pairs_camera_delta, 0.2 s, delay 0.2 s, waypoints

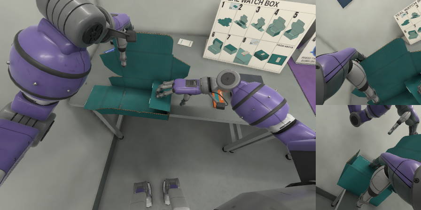R 53 -24 551, -44 39 81, -89 -32 -33, 96, tips 15 -12 123, 21 106 124, 4 107 125, -13 107 121. L -95 -185 417, 4 27 96, -12 96 -26, 96, tips 11 12 123, 21 -106 124, 4 -108 125, -13 -107 121. Base. Head -6 60. Camera 1388, 0 -50 -87

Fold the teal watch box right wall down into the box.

R: position x=+1 y=+2 z=+4 rotation rx=-0.5 ry=+1.4 rz=-0.9 thumb thumb_x=+0 thumb_y=+0 thumb_z=+1 index index_x=+0 index_y=+1 index_z=-1 middle middle_x=+0 middle_y=-2 middle_z=+0 ring ring_x=+0 ring_y=+0 ring_z=+0 | L: position x=-1 y=+2 z=+0 rotation rx=-0.6 ry=-0.4 rz=+0.3 thumb thumb_x=+0 thumb_y=+0 thumb_z=+0 index index_x=+0 index_y=+1 index_z=+0 middle middle_x=-1 middle_y=+0 middle_z=+1 ring ring_x=+0 ring_y=+0 ring_z=+0 | base forward=+0 left=+0 turn_left=+0.0 | head pan=-0.1 tilt=-0.2
